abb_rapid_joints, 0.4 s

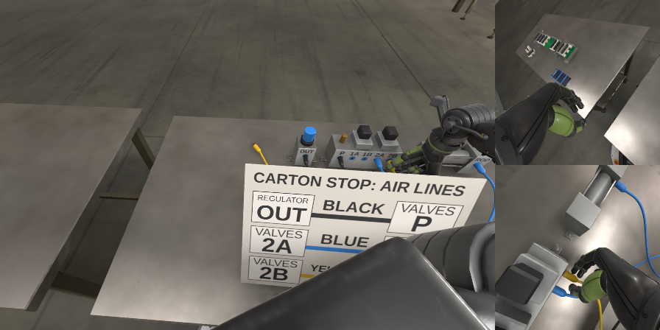R joints 104 109 -117 96 -100 72 -70, 276 -593 52, 35 46 -81, -37 -73 -57, 19, tips 15 30 124, 24 64 125, 6 64 126, -10 40 62, -22 40 57. L joints 133 70 -98 123 -83 106 -89, 361 300 343, -14 -23 -96, -74 -62 26, 20, tips 15 -30 125, 24 -64 125, 6 -64 125, -10 -40 66, -21 -39 60. Torso joints 464. Base. Head -23 52. Camera 90 -31 576, 57 -24 -79, -39 -92 0
T_ROB_R: MoveAbsJ [103.9,109.0,-117.5,96.3,-99.7,72.4,-69.6], vmax, fine, tool0;
T_ROB_R: g_MoveTo 19.3;
T_ROB_R: Set_thumb [14.6,29.6,124.3];
T_ROB_R: Set_index [23.9,64.0,125.3];
T_ROB_R: Set_middle [5.8,63.7,125.7];
T_ROB_R: Set_ring [-9.8,40.1,62.4];
T_ROB_R: Set_little [-21.6,39.6,56.5];
T_ROB_L: MoveAbsJ [132.7,70.4,-98.5,122.7,-83.2,105.5,-88.6], vmax, fine, tool0;
T_ROB_L: g_MoveTo 19.5;
T_ROB_L: Set_thumb [15.3,-29.6,124.5];
T_ROB_L: Set_index [24.1,-63.9,125.4];
T_ROB_L: Set_middle [6.1,-64.4,125.3];
T_ROB_L: Set_ring [-9.8,-40.4,66.0];
T_ROB_L: Set_little [-21.3,-39.2,59.5];
Set_torso [463.8];
Set_base [0.0,0.0,0.0];
Set_head [-23.2,52.0];

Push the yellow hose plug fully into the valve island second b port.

T_ROB_R: MoveAbsJ [103.9,108.9,-117.6,96.0,-99.6,72.2,-69.8], vmax, fine, tool0;
T_ROB_R: g_MoveTo 8.8;
T_ROB_R: Set_thumb [14.6,34.6,124.3];
T_ROB_R: Set_index [23.9,59.1,125.3];
T_ROB_R: Set_middle [6.8,57.7,124.7];
T_ROB_R: Set_ring [-9.8,40.1,65.1];
T_ROB_R: Set_little [-21.3,39.3,59.1];
T_ROB_L: g_MoveTo 19.4;
T_ROB_L: Set_thumb [15.3,-29.7,124.5];
T_ROB_L: Set_index [23.8,-64.6,125.4];
T_ROB_L: Set_middle [6.1,-65.1,125.4];
T_ROB_L: Set_ring [-9.9,-40.5,66.0];
T_ROB_L: Set_little [-20.7,-38.9,59.5];
